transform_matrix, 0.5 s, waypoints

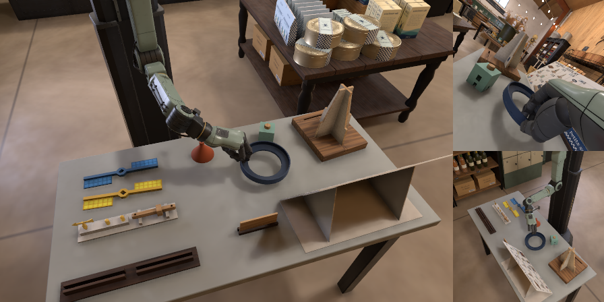R 490 134 63, 21 27 -94, 57 75 34, 0, tips 20 47 148, 31 65 150, 9 65 150, -13 50 71. Camera 1079 -274 876, -58 35 -74, 51 86 0
matrix: -0.796 0.569 0.206 0.490 0.605 0.750 0.266 0.134 -0.003 0.337 -0.941 0.063; gripper: 0.000; thumb: 0.020 0.047 0.148; index: 0.031 0.065 0.150; middle: 0.009 0.065 0.150; ring: -0.013 0.050 0.071

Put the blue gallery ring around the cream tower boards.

matrix: -0.788 0.575 0.220 0.490 0.615 0.739 0.275 0.154 -0.005 0.352 -0.936 0.082; thumb: 0.022 0.071 0.138; index: 0.028 0.053 0.145; middle: 0.007 0.051 0.143; ring: -0.013 0.051 0.068
